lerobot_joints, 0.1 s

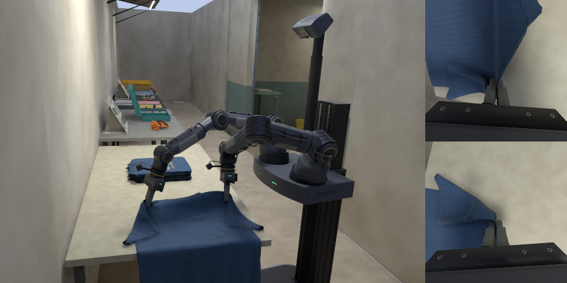R joints -12 85 -7 32 -14 46 8, 744 -39 70, 35 11 -93, 17 -98 -5, 3. L joints -1 73 42 104 96 -75 -99, 393 8 69, 9 23 -97, -21 -94 -25, 3. Torso joints 591. Base. Camera 998 1289 706, -37 -89 -26, -93 37 4
{"right_j1.pos": -12.0, "right_j2.pos": 84.6, "right_j3.pos": -6.6, "right_j4.pos": 32.3, "right_j5.pos": -14.1, "right_j6.pos": 46.3, "right_j7.pos": 7.7, "right_grip.pos": 2, "left_j1.pos": -1.2, "left_j2.pos": 73.1, "left_j3.pos": 42.3, "left_j4.pos": 104.1, "left_j5.pos": 96.1, "left_j6.pos": -74.6, "left_j7.pos": -98.6, "left_grip.pos": 2, "t1.pos": 591.3, "forward.pos": 0.0, "left.pos": 0.0, "turn_left.pos": 0.0}

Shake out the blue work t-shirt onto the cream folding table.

{"right_j1.pos": -12.1, "right_j2.pos": 84.6, "right_j3.pos": -6.7, "right_j4.pos": 32.3, "right_j5.pos": -14.1, "right_j6.pos": 46.3, "right_j7.pos": 7.8, "right_grip.pos": 0, "left_j1.pos": -1.0, "left_j2.pos": 73.0, "left_j3.pos": 42.4, "left_j4.pos": 104.3, "left_j5.pos": 96.1, "left_j6.pos": -74.6, "left_j7.pos": -98.5, "left_grip.pos": 0, "t1.pos": 591.3, "forward.pos": -1.5, "left.pos": -13.9, "turn_left.pos": 0.0}
